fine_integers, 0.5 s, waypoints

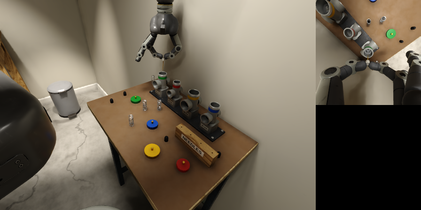R 689 94 199, 0 -1 -100, -46 89 -1, 4, tips 0 -17 158, 30 106 171, 0 11 160, -30 106 170. Camera 118 -279 458, 65 45 -61, 58 -81 3
68911,9381,19913,7511,-30490,177,414,0,-1652,15820,3034,10570,17069,0,1093,16010,-3034,10565,17036

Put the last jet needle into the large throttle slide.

68912,9354,18538,7522,-30482,261,0,0,-1448,15695,3034,10610,16997,0,798,15832,-3034,10555,17042
